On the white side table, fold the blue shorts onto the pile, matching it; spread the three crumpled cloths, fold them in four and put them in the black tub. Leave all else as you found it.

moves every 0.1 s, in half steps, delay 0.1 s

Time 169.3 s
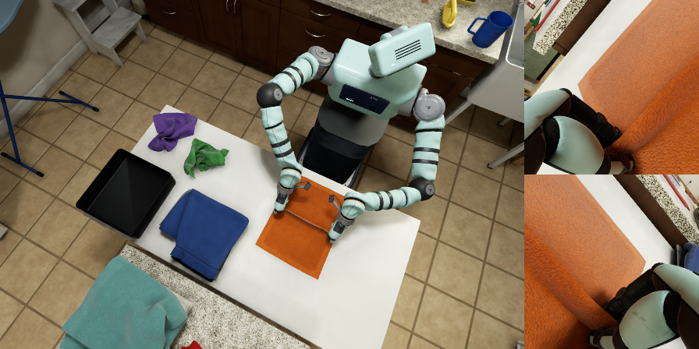C568 R523800331500600500456500410004t512527606i518543606m503543606e508712408 L573800305500600500544500590004t513473606i518456606m504455606e655765345

Rt503527489i497484493m501491495 Li500502499m500507499
Rt505539480i496476487m501487492 Lt501486496i499508497m500504497
Rt506542475i496474484m501486491 Lt503470489i498516493m501508495
Rt506542475 Lt505458478i496524486m501511492
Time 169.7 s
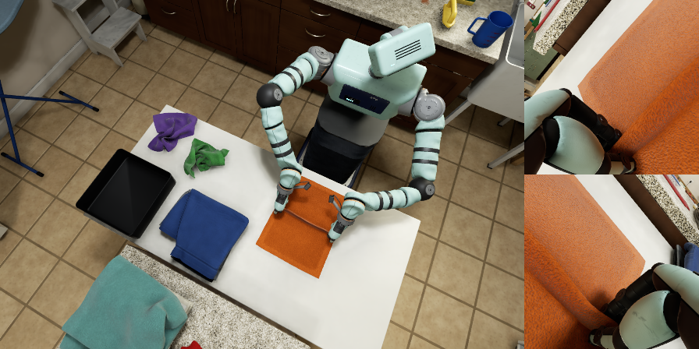C568 R523800331500600500456500410001t512528605i518541605m504543606e508712408 L573800305500600500544500590003t513474606i518459605m503458606e655765345

Rm501485491 Lt506456474i496526483m501514491
hold
Li496527483
hold
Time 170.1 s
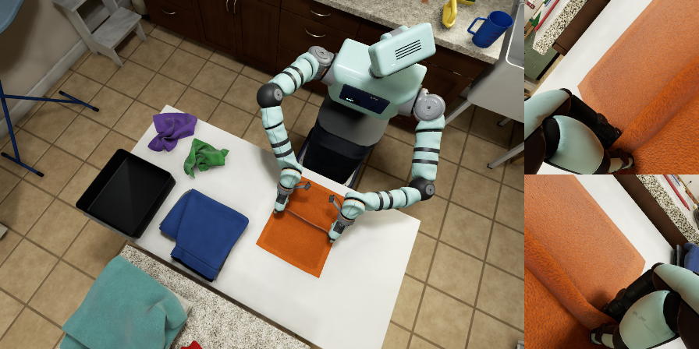C568 R523800331500600500457500410000t512529605i518541605m503542606e508712408 L573800305500600500544500590001t513470605i518457606m504457606e655765345

hold
hold
Lt506459475
hold
hold
hold
Ri496474484
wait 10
R500482503498500501500 L500480500498498501500
R498460501494500502500 L500458500495498504500
R499440498492500503500 L501440502492500503500
R500432500492500503500 L500430503492500503500
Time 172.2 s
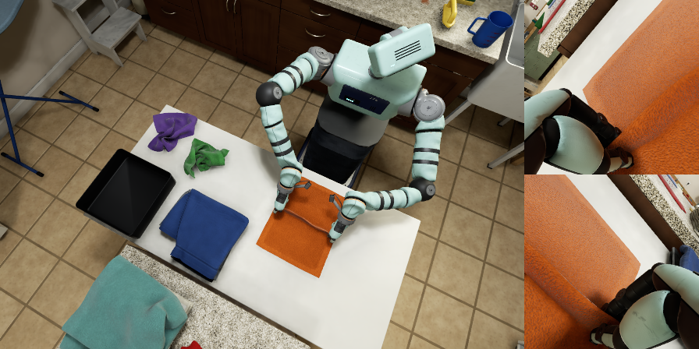C568 R522795330499600497457497410000t512529605i518541605m503542606e508708410 L573795305499600498543502590000t513470605i518457606m503457606e656762343

R500426497492500503500e505462514 L498424501492500503500e492484496
R496422495492500503500 L499424498492500503500e495466489
R497422492491500504500 L498422494491500504500
R495422489487500507500 L497422492487500507500
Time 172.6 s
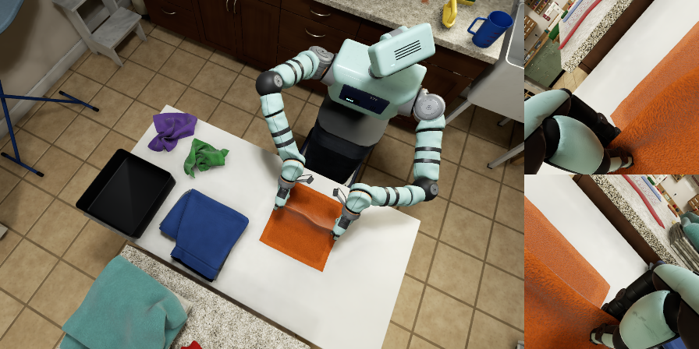C568 R522776328496599490457490410000t512529605i518541605m503543606e508699415 L572777304496599491543510590000t513470605i518457606m503457606e655755341

R493424487486500508500 L495422489486500508500
R492426486484500509500 L492426486483500507500
R490430483484500509500 L490430483483500507500
R490436480486500508500 L492436481486500508500
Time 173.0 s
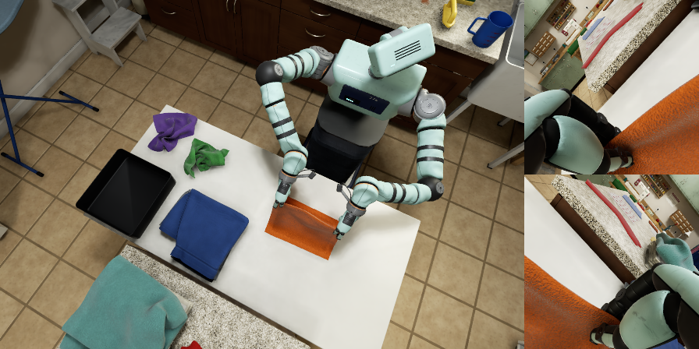C568 R519761324490597479458477412000t512529605i518541605m503543606e508694418 L570761300491597479543523588000t513470605i518457606m503457606e654749340

R492444481487500507500e508488501 L492444481487500507500
R492454486489500505500e509490499 L493454483489500505500
R497474492 L497474492
R499490498 L500488500
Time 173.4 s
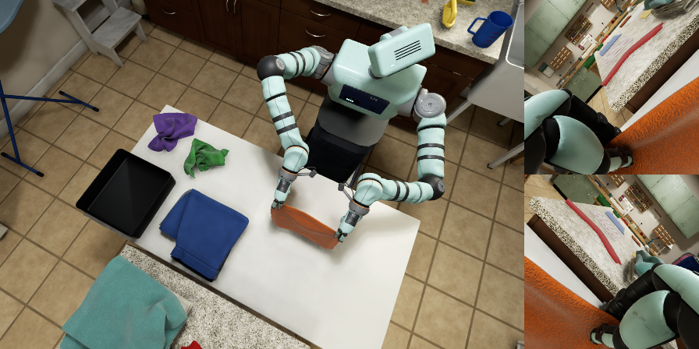C568 R518752321487595473459470414000t512529605i518541605m503543606e509691419 L568752296487595473542530586000t513469605i518456606m503457606e652745339

L500496503
hold
hold
R502496503
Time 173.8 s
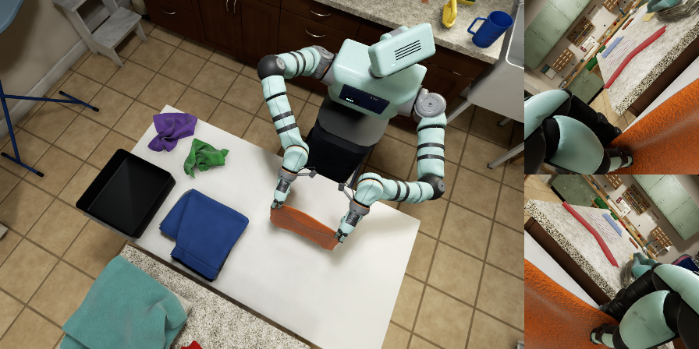C568 R517752320487595473459469414000t512529605i518541605m503543606e509691419 L568752296487595473542530586000t513469605i518456606m503457606e652745339

hold
hold
hold
R502498503
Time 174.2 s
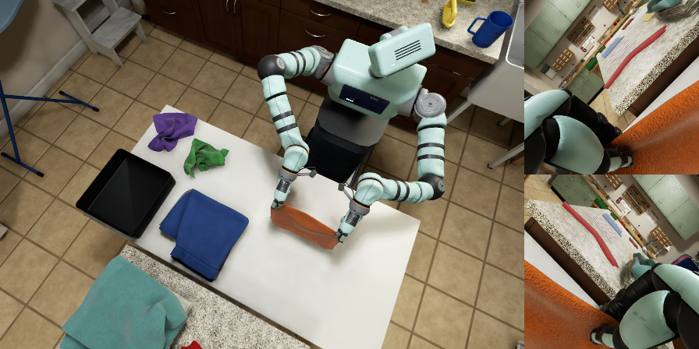C568 R518751320486595472459469414000t512529605i518541605m503543606e509691419 L568752296487595473542530586000t513469605i518456606m503457606e652745339

hold
hold
hold
hold
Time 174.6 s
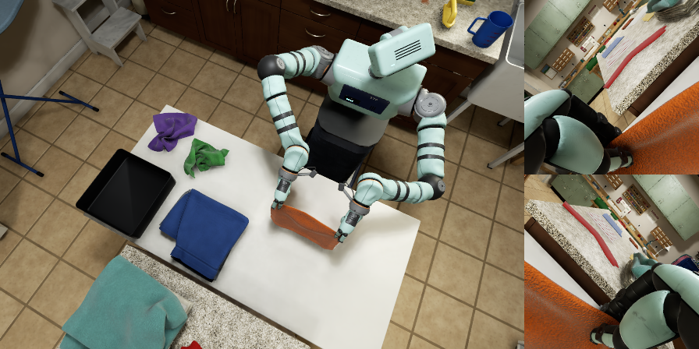C568 R518752320486595473459469414000t512529605i518541605m503543606e509691419 L568752296487595473542530586000t513469605i518456606m503457606e652745339

hold
R507514517497500500500 L509514516498500501500
R515530531 L515530531
R519540540498500501500 L520542542498500501500
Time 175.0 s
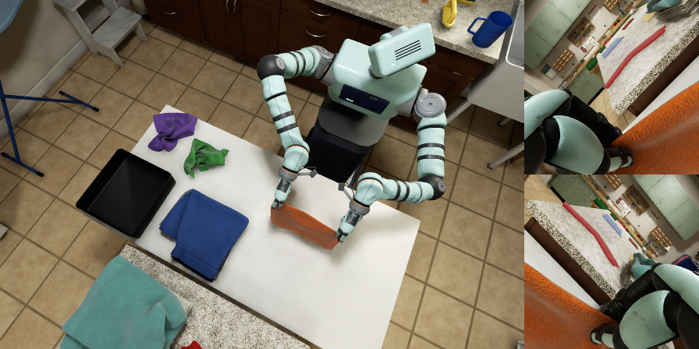C568 R519754322487595472459469414000t512529605i518541605m503543606e508692420 L569754298486595472541531586000t513469605i518456606m503457606e655748340

R524548547498500501500 L521548546496500501500
R525556551498498501500 L525554551
R524558554498498501500 L527558554500502500500
R528562559498496501500e488526494 L528560556500504500500
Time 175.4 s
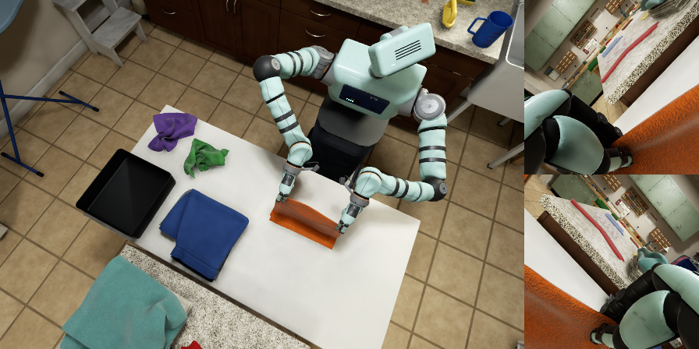C568 R524766332486594470460467415000t512529605i518541605m503543606e504696421 L574766308486594470542533585000t513469605i518456606m503457606e663757342

R529562561498496501500e491524491 L528562559498506501500
R529562561500494500500 L529562561498506501500
R530560562500492500500 L530560562500506500500e538534519
R530558562500492500500e473558497 L530558562502508499500e538530519
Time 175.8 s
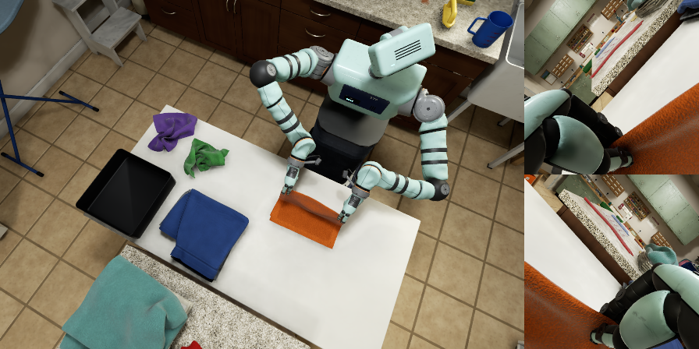C568 R530780345487594468463466413000t512529605i518541605m503543606e501702420 L580780321483594470545535582000t513469605i518456606m503457606e672766346

R529554561500492500500e472562498 L529554561502510499500e538530522
R527548557500490500500e477554502 L527548557500510500500e535526521
R527540557500488500500e476554508 L527538554500510500500i496529483
R526530553500490500500e480546507 L528530552500510500500
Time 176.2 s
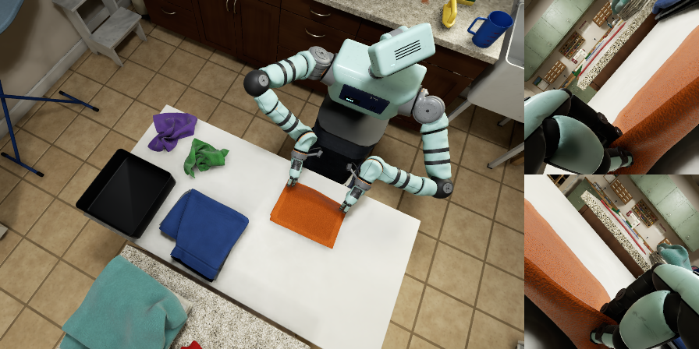C568 R536791358489594467470465411000t512529605i518541605m503543606e495714421 L586791333481594471551535579000t513469605i518456606m503457606e680772351

R522520544500492500500t506541476 L523522545500510500500
R512510526502494499500 L512510526502506499500
hold
R501498502 L500498503
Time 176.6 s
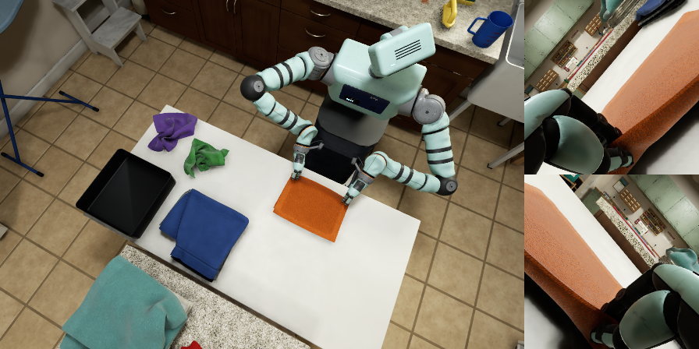C568 R540796366491594467474466410000t512529605i518541605m503543606e493718422 L590796341480594472555534576000t513469605i518456606m503457605e684773353

R501498502
hold
Rt506540477i496475485m502486491 L501496502t505461476i496528483m501513492
Rt503526488i498488494m501496496 Lt502474488i498515493m500503497
R501496504t501499498i500511500m501515499 L501496502t500502499i500492500m500487500
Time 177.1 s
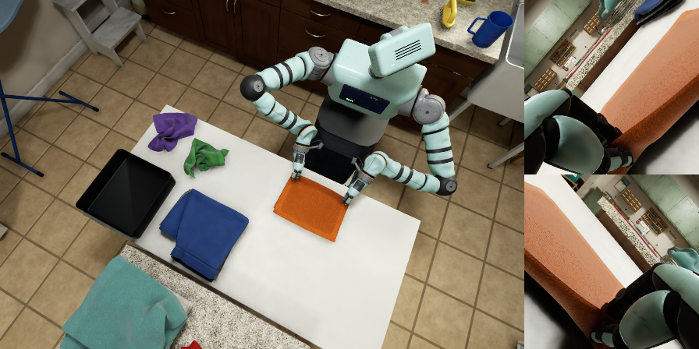C568 R540796366491594467474466410001t513530605i519542606m503544606e493718422 L590796341480594473555534576001t513469605i519456606m503455605e684774353

Rt500481500i500526500m501527500 L502496503t499521500i499478500m500478500
R502496506t500476499i500527499m501525499 L504494505t499525500i499474499m501479500
R502494506i499523499m500518499 Lt500523499i499477498m500482499
R501492504t500490499i499510499m500506499 L502492503t500510499i500490499m500491500
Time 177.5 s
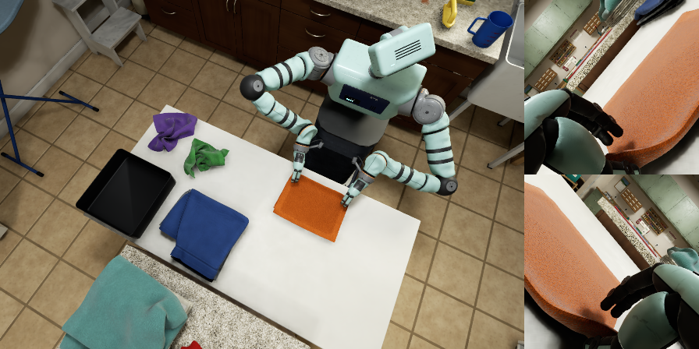C568 R540795366491594467474466410045t513511604i519568605m504569605e493718422 L591795341480594473555534576043t513489605i518433606m504434605e684773353

R501488504504498499500t500498500i499502500m500501500 L502488503505502496500t500502500m500496500
R499484506510496497500 L504484502508504494500t500499500
R497478507513494498500 L504476502509506491500i500501500
R499472506512492496500 L505470504510508490500t500499500
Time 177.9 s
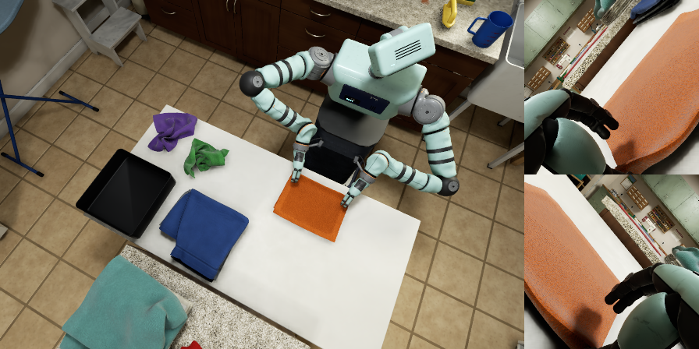C568 R540793367493596473477472407049t513509604i518570605m504570605e493713425 L591792342483596478558528576049t513491604i518430605m504430605e684770351

R497468502512490496500 L504468502511510492500
R497468500513488498500 L502468499511512492500
R495468494514484499500e505454524 L500468493510516490500
R492466489516480498500 L497466490510520490500
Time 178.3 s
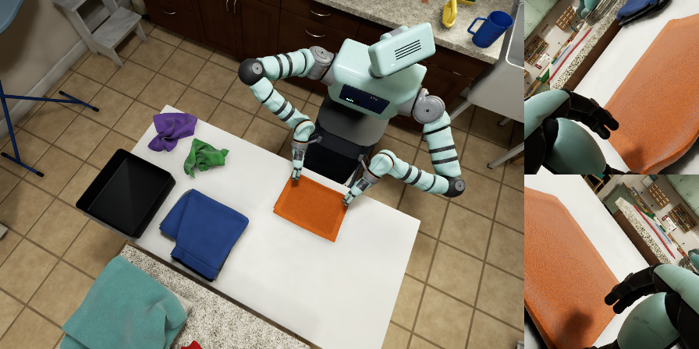C568 R539786367497598482485482403048t513509604i518570605m504570605e493704431 L592786341489599487567517572048t513491605i518430605m504430605e684762347

R491464484516478498500 L496464488510522490500
R492464481513480498500 L495466489509520491500
R495476489506488498500 L497476492505512494500
L499490498502504499500
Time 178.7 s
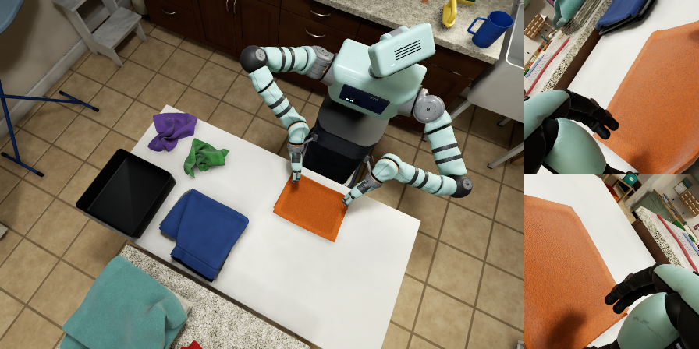C568 R537780364500600491499491400048t513509604i518570605m504570605e494697435 L591780339494600494577508563048t513491605i518430605m504430605e684755345

hold
R501498502
R502498496500496500500 L501496504500502500500
R502498479501484502500 L491498509500516500500
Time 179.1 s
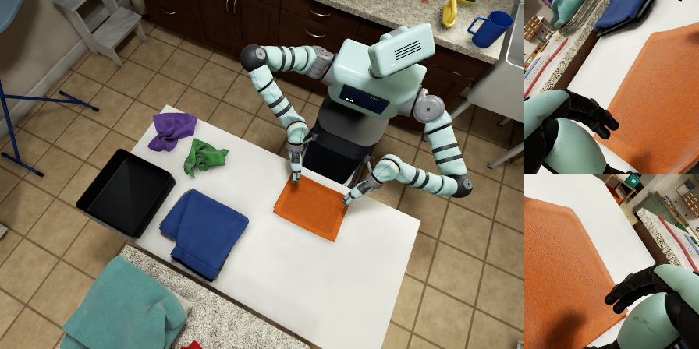C568 R537780363500600491500491400048t513509604i518570605m504570605e494697435 L591780339493600494578509562048t513491605i518430605m504430605e684755345

R505500462501472504500 L482498513500528497500
R506500454501468504500 L481498514500534497500
R506498454501466504500 L481498514502534499500
R510498456500466503500 L479500515502534499500
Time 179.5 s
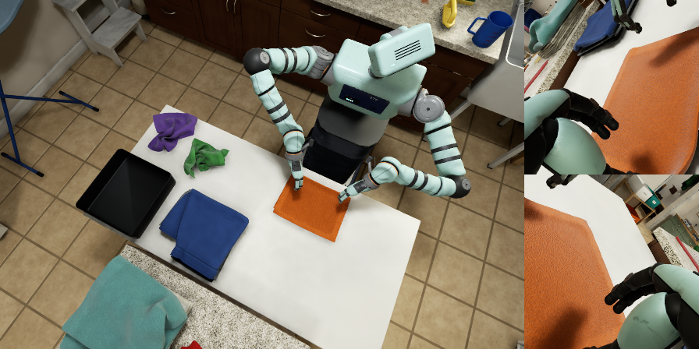C568 R538781352499600492526493404048t513509604i518570605m504570605e499695429 L586781342494600497592507539048t513491605i518430605m504430605e682756345

R513502456501466502500 L478500518499534498500
R512500455500466503500 L479500515499534498500
R513496453496466505500e598466437 L479502515502534499500
R516496457499466506500e560502449 L477502516502534499500
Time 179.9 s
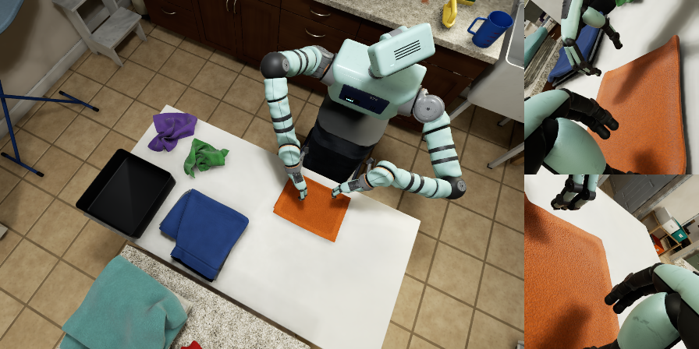C568 R541781343499600491547493412048t513509604i518570605m504570605e517687416 L582781345495600498598505517048t513491605i518430605m504430605e678757344

R514504465502466503500 L475502516500534497500
R511506465502466503500 L472502516500534497500
R516504461501466504500 L473504517500534497500
R523508461500468503500e520544459 L473508517500532497500
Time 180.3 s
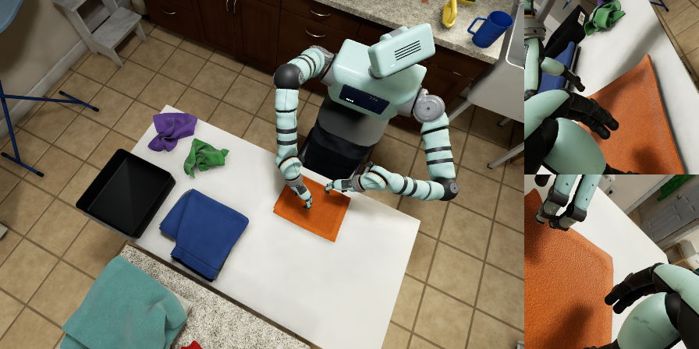C568 R544783334498600493569497427048t513509604i518570605m504570605e525691408 L576783348497600500600503491048t513491605i518430605m504430605e671758343

R528512460500470503500e509554461 L470512519499530498500
R528516460501470502500e509564461 L465516520499530498500
R526522461501470502500e509572461 L467522519500530497500e472514498
R522524469501470502500e508572467 L473524514500530497500e458516503
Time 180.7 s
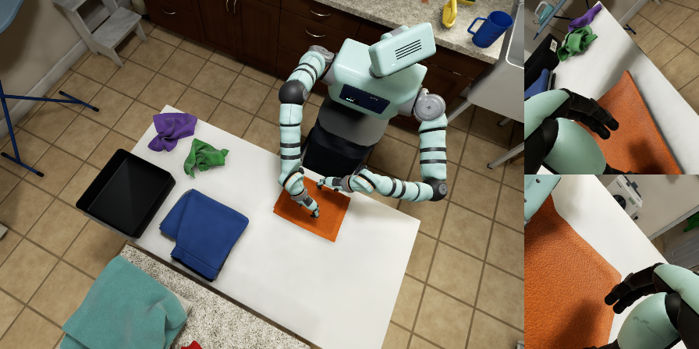C568 R550787325497600494584499445048t513509604i518570605m504570605e527704399 L569787351499600501595501468048t513491605i518430605m504430605e662761343

R515522479500474503500e507564473 L481520511498528497500
R508524494498484501500e500552483 L493524510499516498500
R503522500e494538492 L499524506
R501524504e491534494 L500524503
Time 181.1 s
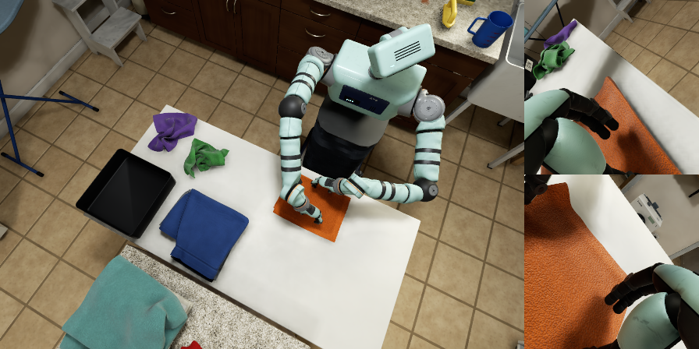C568 R552793322497600494590500457048t513509604i518570605m504570605e528713396 L567793353500600500590500456048t513491605i518430605m504430605e658764344

R501528504e491536494 L501528502
R500528503e489538495 L500528500
R500526503e489538495 L501526502
R500512503 L500514503
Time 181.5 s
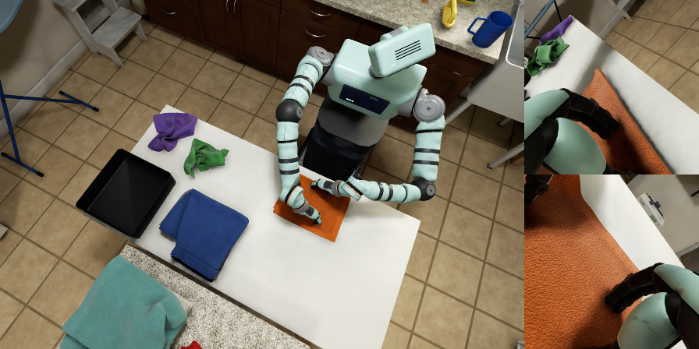C568 R552799322497600494590500457048t513509604i518570605m504570605e525719396 L567799353500600500590500456048t513491605i518430605m504430605e658768346

hold
hold
Rt500501500i500499500 Li500501500
Rt500506500i500495500m500495500 Lt500495500i500505500m500505500
hold
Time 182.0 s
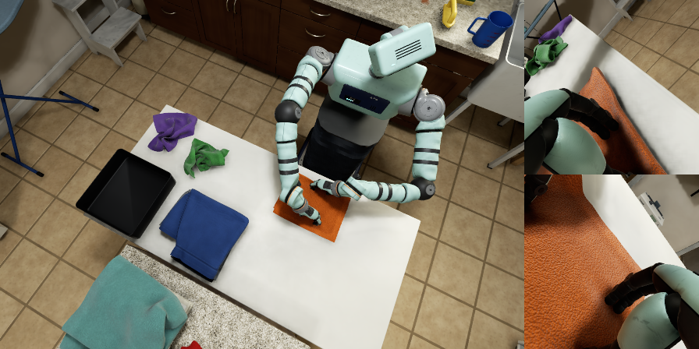C568 R552799322497600493590500456048t512509604i517569605m504569605e525720396 L567799353500600500590500457048t512491605i518431605m503431605e658768346

Li500505500
Rt500505500i500495500m500495500 Lt501495500i500505500m500505500
Ri500495500 Li500505500m500505500
R500504503t500504500m500495500 Lt501495500
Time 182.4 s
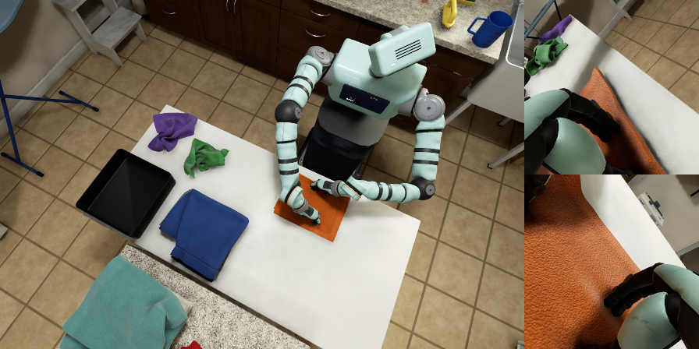C568 R552799322497600493590500456039t512513604i517565605m504564605e525720396 L567799353500600500590500456040t512488605i518436605m503436605e658768346

Rt500504500i500495500m500495500 Li500504500m500505500
Rt500505500 Lt500495500i500504500m500505500
Ri500495500m500495500 Li500504500
Rt500505500m500495500 Lt500495500i500505500m500505500
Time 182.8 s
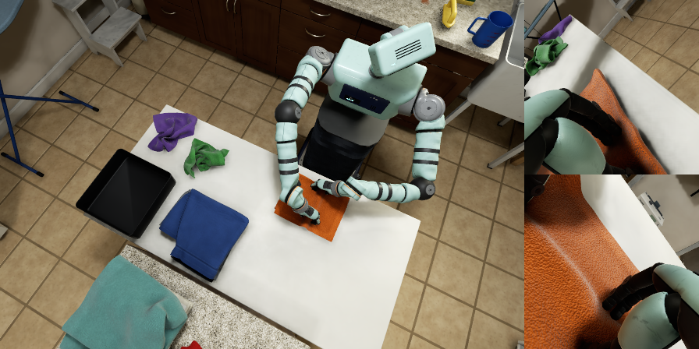C568 R552799322497600493590500456034t512515605i517562605m504560605e525720396 L567799353500600500590500456034t512486605i518440605m503440605e658768346

Rt500505500i500495500 Lt501494500m500505500
Rt500505500i500495500m500495500 Li500505500m500505500
Rt500506500m500495500 Lt501494500i500505500m500505500
Rt501506500i500495500m500495500 Lt501493500i500505500m500505500
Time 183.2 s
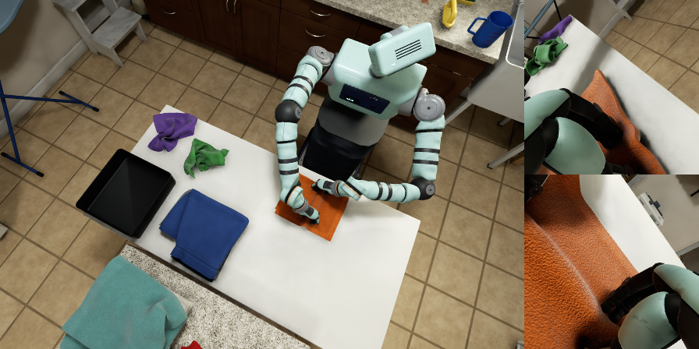C568 R552799322497600493590500456026t512517605i517557605m504555605e525720396 L567799353500600500590500456026t512483605i517444605m503445605e658768346

Rt501506500i500495500m500495500 Li500505500m500505500
Rt500507500i500495500m500495500 Lt500493500i500506500m500505500
Rt500507500i500495500m500495500 Lt500492500i500506500m500506500
Rt500508499i500495500m500495500 Li500506500m500506500
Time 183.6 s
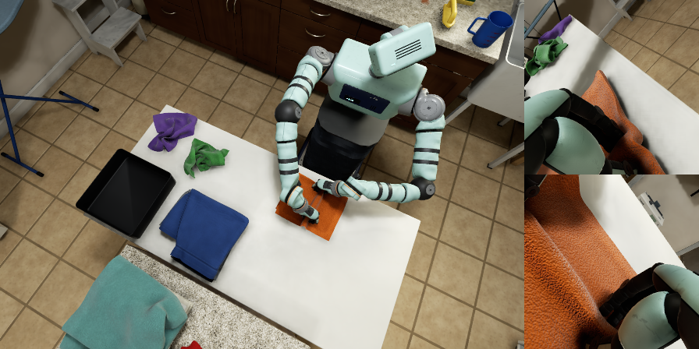C568 R552799322497600493590500456019t512520605i517553605m504551605e525720396 L567799353500600500590500456019t512480605i517449606m503448606e658768346

Rt500503499i501495500m500495500 Lt501497499i500507499m500506499
Ri501494500m500494500 Li500508499
Ri500494499m500494499 Li500508499m501502499
Ri500494500m500493499 Lt501487497i500507497m501504498
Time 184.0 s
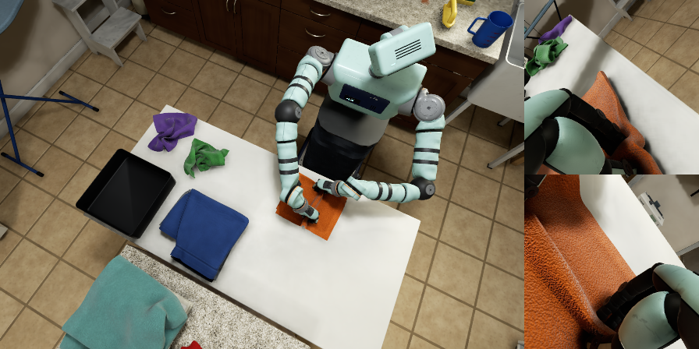C568 R552799322497600493590500456014t512520605i518547606m504547606e525720396 L566799353500600500590500456015t512480605i518453606m503451606e658768346

Ri500494500m500493499 Lt503472491i499516492m501509496
Ri500494499m500493499 Lt505460482i498523486m501513493
Ri500493498m500499499 Lt505460479i498523486m500514493
Rt501513497i499492497m500495497
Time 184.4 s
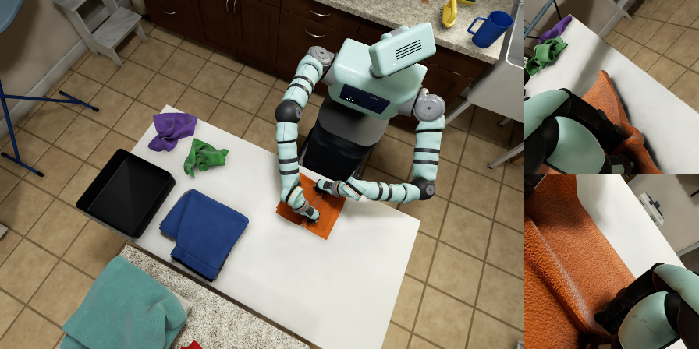C568 R552799322497600494590500456010t512519605i518542605m503543606e525720396 L567799353500600500590500456005t513473604i518456605m503454605e658768346

Rt503529491i498484493m501491495
R497504502t505541481i497476486m501486492 Lt505463480i498523487
Rt505540480i497475485m501486492 Li498524486m503513493
Ri497474484m500486491 Li498525486m503513494
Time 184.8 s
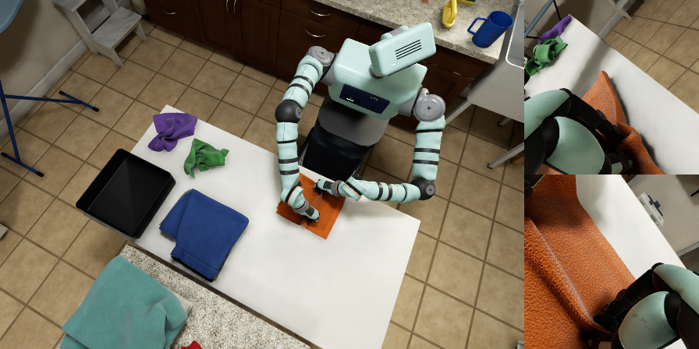C568 R552799322497600494590500456004t512525604i518542605m504541605e525720396 L567799353500600500590500456004t513472604i517456605m501455604e658768346

Rt505538480m501485491 Lt505462479
Rt506538480i496473483 Lm502514493
Rt506539480i496472483m502484491 Li497526485
Lt505461478m500514492
